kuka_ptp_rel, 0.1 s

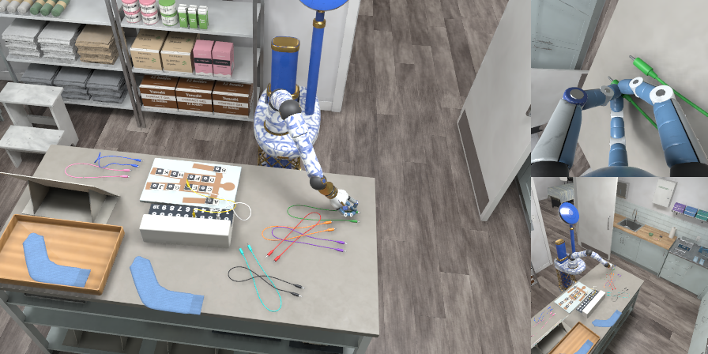R joints -10 51 20 90 52 33 70, 538 386 35, 1 71 -70, -3 -70 -71, 1, tips 0 -6 143, 10 1 144, -10 1 144. Torso joints 531. Base. Camera 1872 105 1796, -64 -6 -76, -11 99 1

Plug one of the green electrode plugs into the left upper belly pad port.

PTP_REL {A1 1.10, A2 -3.21, A3 -0.14, A4 2.06, A5 -0.22, A6 1.42, A7 0.65}
GRIP(16.3)
